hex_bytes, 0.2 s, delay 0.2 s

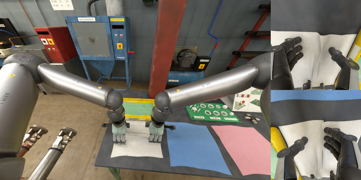R 111 554 276, 1 100 9, -7 9 -99, 40, tips 0 -30 145, 23 28 146, 0 28 146, -23 28 146. L -83 552 278, 1 100 9, 7 -9 99, 67, tips 0 42 145, 23 -43 146, 0 -42 147, -23 -41 146. Base. Head 6 37. Camera 562, 0 61 79, 100 0 0

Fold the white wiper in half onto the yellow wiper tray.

800800800800800800ADB800800800800800800800800800800800800801818806800800800A6480080080080080080080078B7FF800800800800800800800800
